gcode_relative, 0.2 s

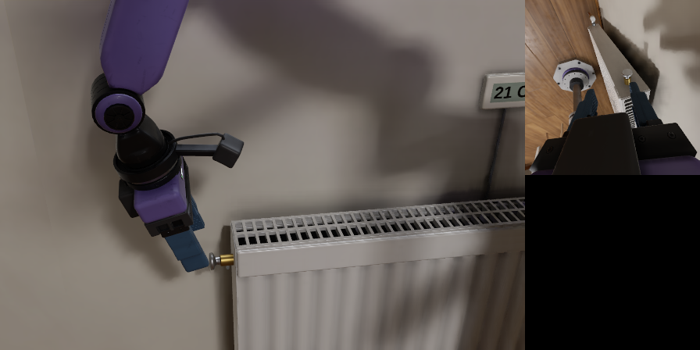R 480 163 759, -5 -36 -93, 70 -68 23, 52. Camera 67 576 1158, 53 -71 -47, -80 -60 0

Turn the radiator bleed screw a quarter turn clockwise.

G91 G1 X-0.9 Y0.6 Z1.1 A0.1 B-0.2 C0.1 S92.5
